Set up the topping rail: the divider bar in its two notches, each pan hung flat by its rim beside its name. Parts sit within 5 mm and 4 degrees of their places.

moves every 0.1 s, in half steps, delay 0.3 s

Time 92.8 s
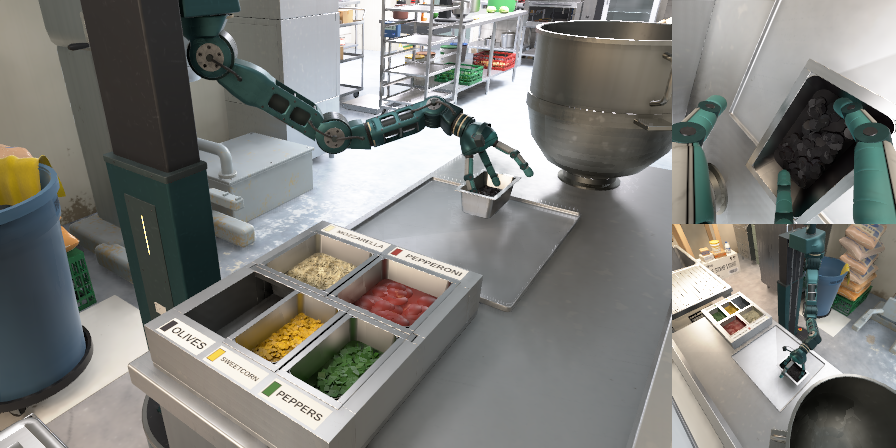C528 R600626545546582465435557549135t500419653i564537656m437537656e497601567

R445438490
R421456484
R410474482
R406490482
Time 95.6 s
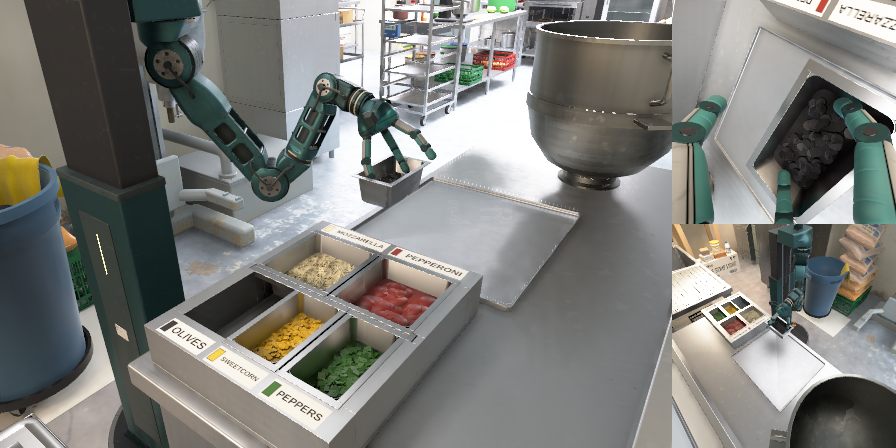C528 R534605511546582466434557549135t500419653i564537656m437537656e458623538

B430500500
B430500500
B429500499
B430500499
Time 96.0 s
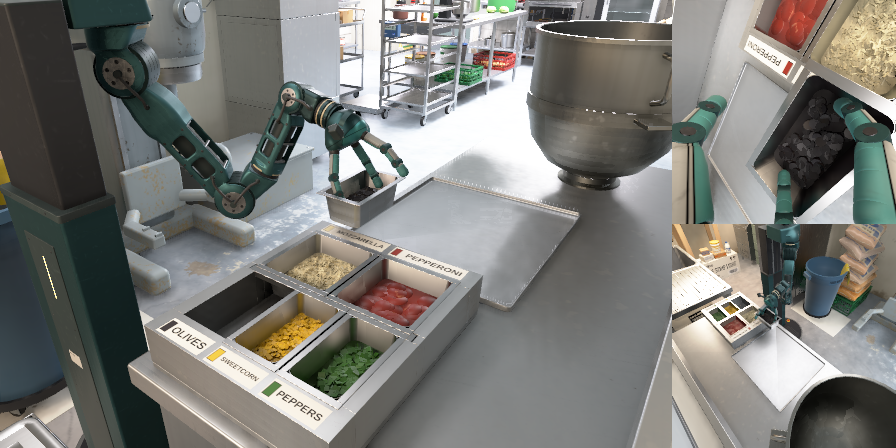C528 R516605487546582466435557549135t500419653i564537656m437537656e440623514

B432500500
B435500500
B438500500
B442500500
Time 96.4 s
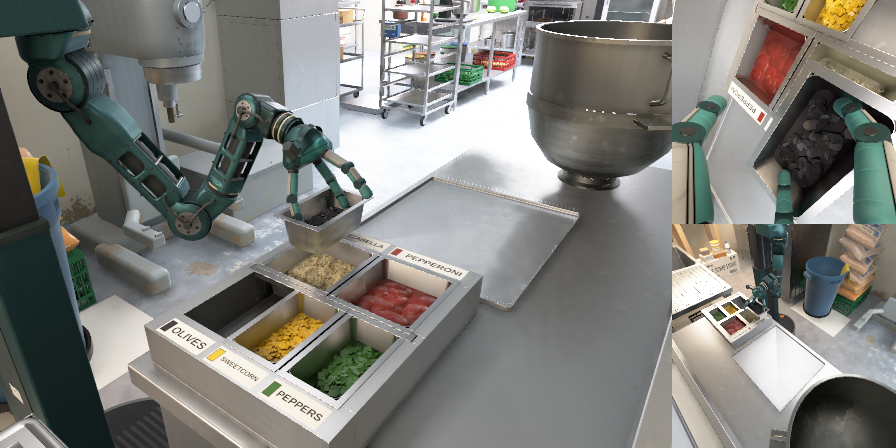C528 R497605462546582466435557549135t500419653i564537656m437537656e422623490

B448500500
B453500499
B459500499
B465500500
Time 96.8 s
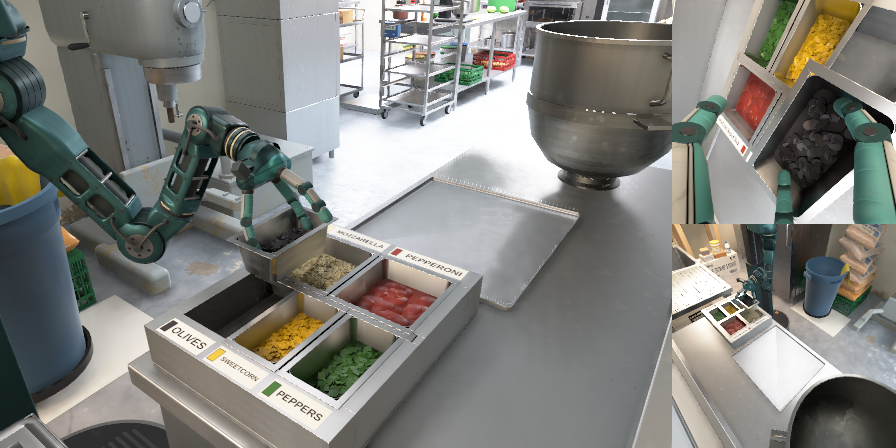C528 R481605440546582466435557549135t500419653i564537656m437537656e405623467

B472500500
B479500500
B488500500
B495500500
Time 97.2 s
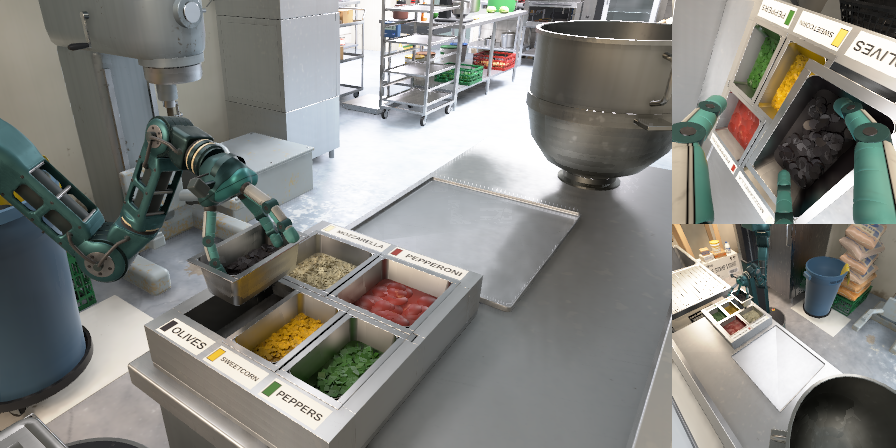C528 R470605425546582466435557549135t500419653i564537656m437537656e394623453

hold
hold
hold
hold
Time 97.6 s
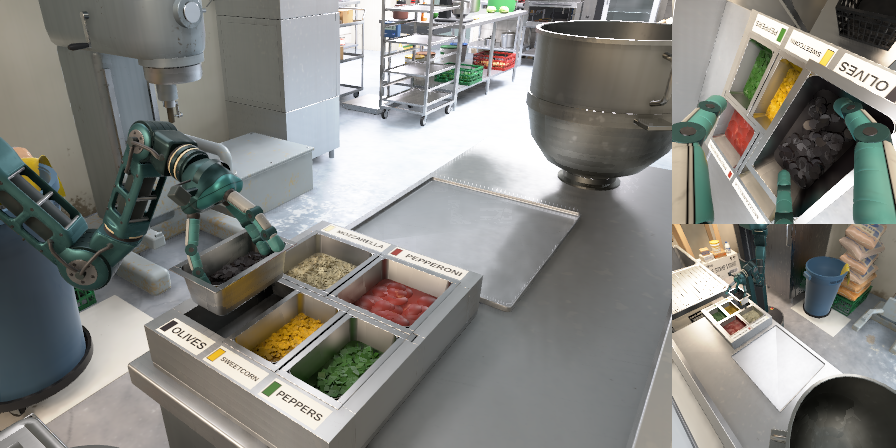C528 R466605420546582466435557549135t500419653i564537656m437537656e390623447

R494508497
R494522497
R496536497
R496546499
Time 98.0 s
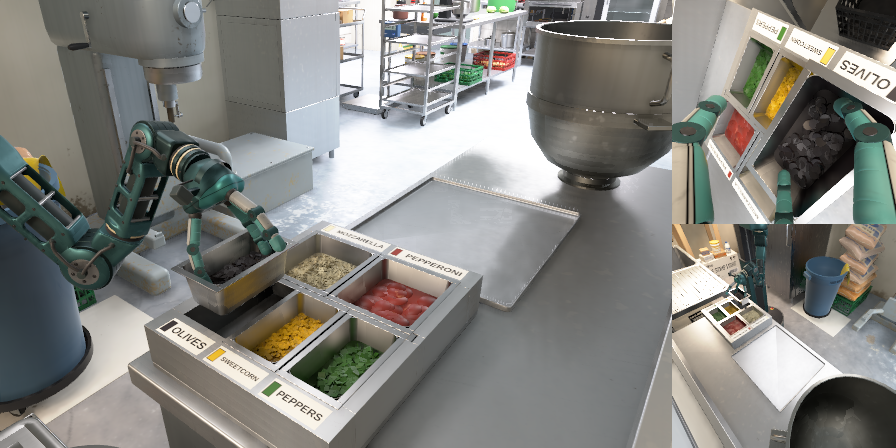C528 R466605420546582466435557549135t500419653i564537656m437537656e390623448

R496552499
R498552500
R500544500
R500534502
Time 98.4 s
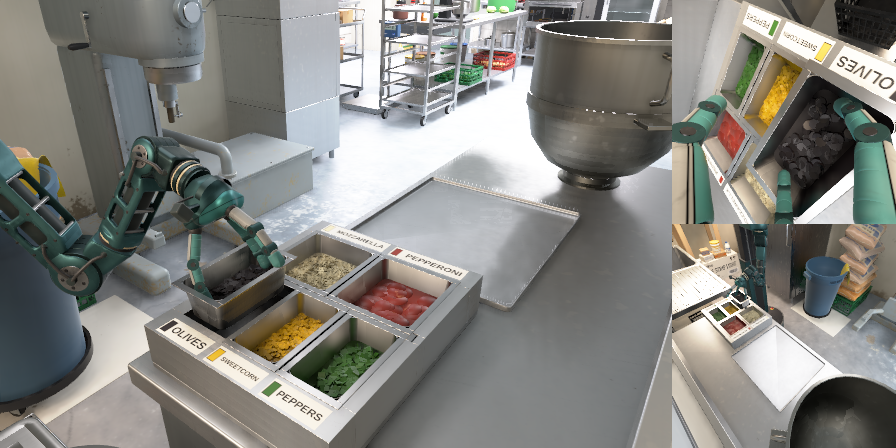C528 R465613420546582466435557549135t500419653i564537656m437537656e384626447

R498526502
R498518500
R498512500
R500506500
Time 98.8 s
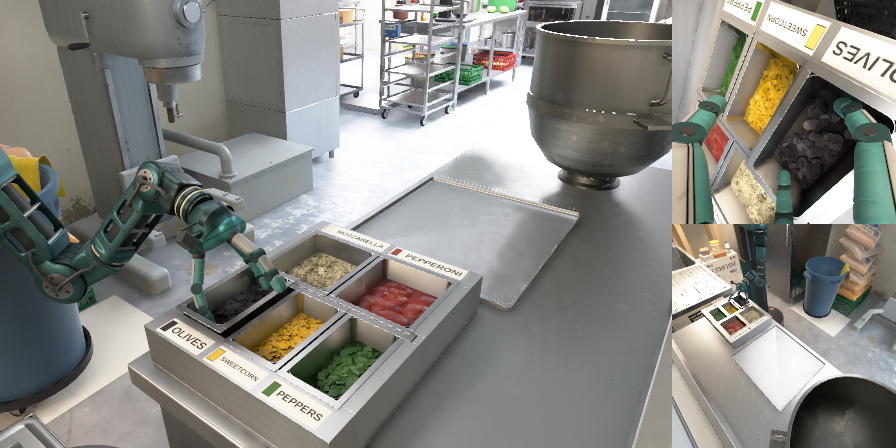C528 R465623420546582466435557549135t500419653i564537656m437537656e377630447

R500504502500500502500
hold
hold
R500502500500500500500t500508500i503502497m497502497
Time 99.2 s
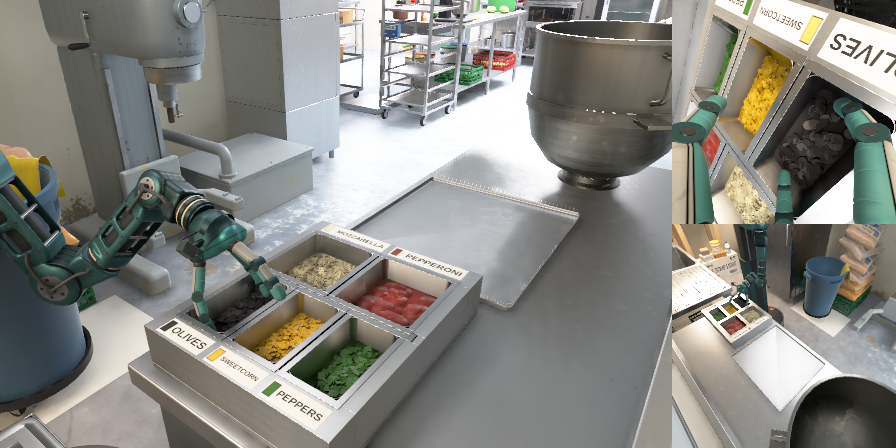C528 R465626420546582465435558549135t500419653i564537656m437537656e376631447

R500498500t500513500i498499497m501499497
R500490500m503499497
R500478500t500503499i495497498m504497498
R498464502t500500499i498499499m502499499
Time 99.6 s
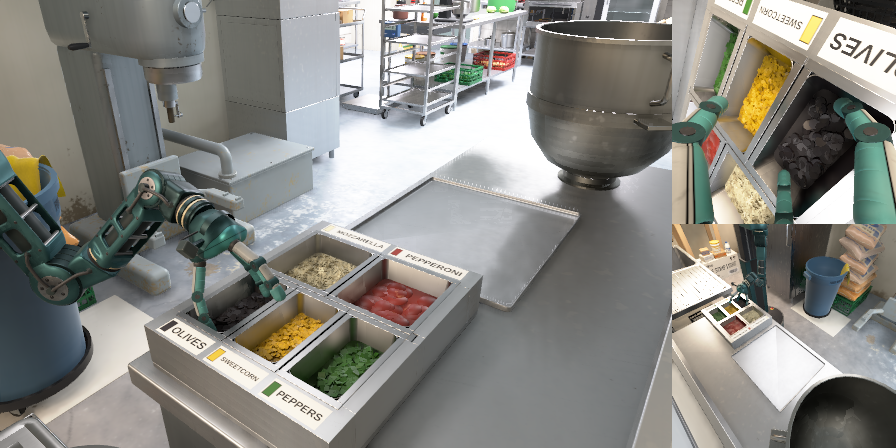C528 R465626420546582466435557549132t500423653i564537655m437536655e376630447

R499452504i498499499m502499499
R502440512t500502500
R504434525t500504501i492495501m508495501
R508428540t500501500i499500500m500500501
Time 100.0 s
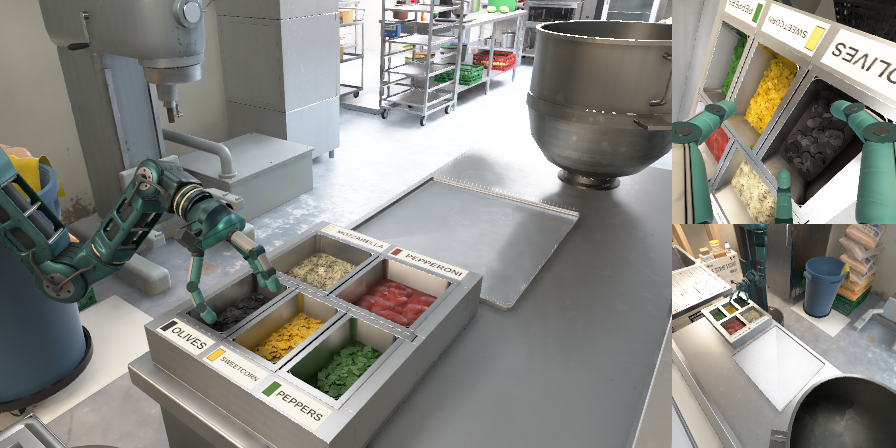C528 R465620420546582466435558549121t500430652i560534653m441534653e378629447

R511428550m499501500
R510428556
R510432556
R511440550
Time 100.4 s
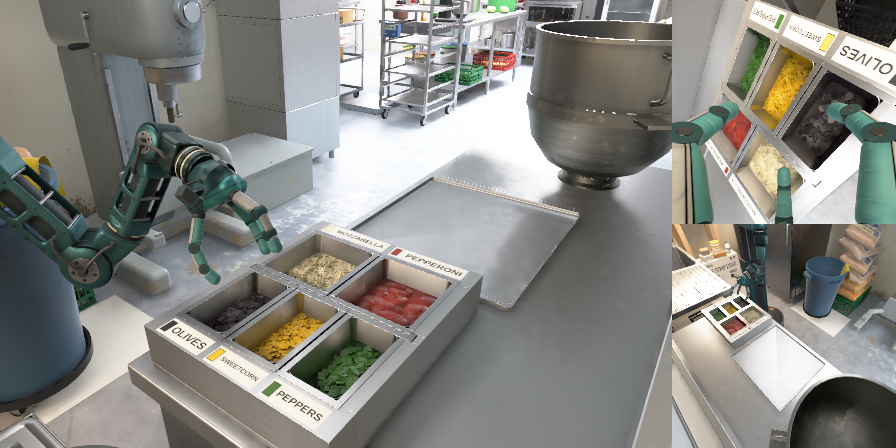C528 R467605426546582466435558549114t500433653i556532653m444532653e389624450

R508452540
R506464529
R503474521
R502486510
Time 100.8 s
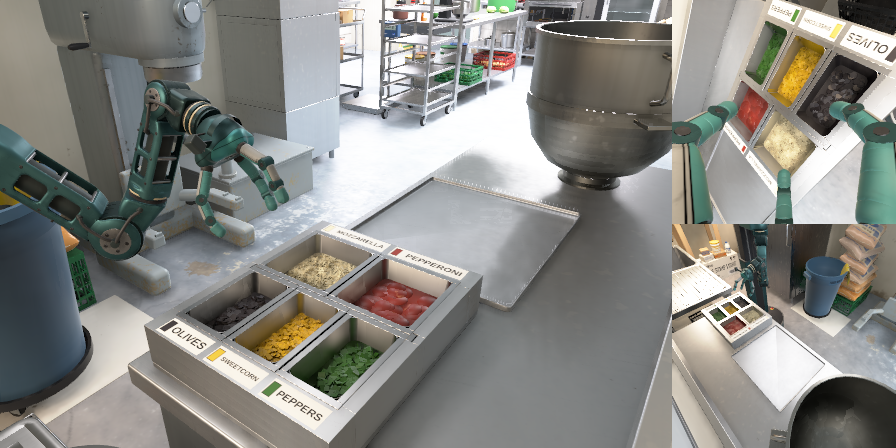C528 R469591438546582466435558549118t500432652i558534652m442534652e400614459

hold
R500500500
hold
hold
